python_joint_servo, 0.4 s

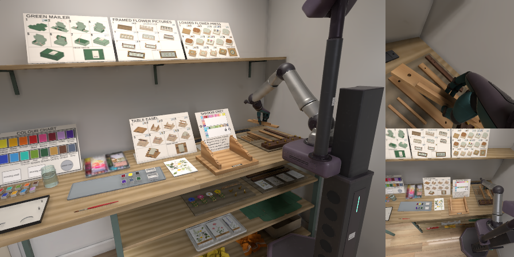R joints 0 45 -3 78 -46 57 104, 640 -141 145, 2 -6 -100, 16 -99 6, 26, tips 15 26 124, 23 66 125, 6 67 125, -10 42 56, -22 42 51. Torso joints 690. Base. Camera -626 992 580, 88 -38 -27, -40 -91 -4
arm.servo_j([0.006, 0.779, -0.050, 1.361, -0.803, 1.001, 1.823])
arm.gripper.move(0.026)
arm.move_thumb(0.015, 0.026, 0.124)
arm.move_index(0.023, 0.066, 0.125)
arm.move_middle(0.006, 0.067, 0.125)
arm.move_ring(-0.010, 0.042, 0.056)
arm.move_little(-0.022, 0.042, 0.051)
torso.move(0.690)
base.move(0.000, 0.000, 0.000)

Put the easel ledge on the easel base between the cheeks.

arm.servo_j([-0.149, 0.510, -0.043, 1.635, -0.914, 0.983, 1.839])
arm.gripper.move(0.011)
arm.move_thumb(0.016, 0.037, 0.121)
arm.move_index(0.023, 0.060, 0.124)
arm.move_middle(0.006, 0.062, 0.123)
arm.move_ring(-0.010, 0.042, 0.057)
arm.move_little(-0.021, 0.042, 0.051)
